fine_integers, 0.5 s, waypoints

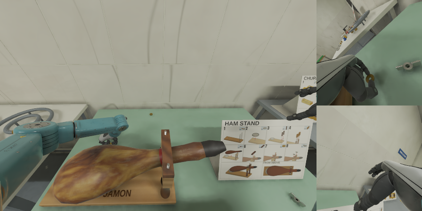R 566 -378 385, 63 11 -77, 74 -37 56, 90, tips 15 -6 124, 21 99 125, 4 99 125. L 456 403 15, -1 0 -100, 34 -94 0, 10, tips 17 -29 107, 18 -64 108, 6 -44 65. Base. Head 14 37. Camera 153 21 615, 77 19 -60, 24 -97 0
56565,-37849,38535,22155,15623,8877,8981,1507,-574,12419,2150,9893,12538,385,9920,12499,45644,40300,1495,30936,5397,-121,973,1735,-2904,10659,1794,-6379,10770,628,-4375,6528,0,0,0,2441,6497

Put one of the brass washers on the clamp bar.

56563,-37853,38536,22155,15623,8875,8986,1513,-568,12422,2155,9897,12536,390,9937,12499,45638,40336,5512,30936,5402,-130,0,1722,-3164,10505,1778,-5919,10660,626,-4371,6581,-3,-13,0,2415,6497
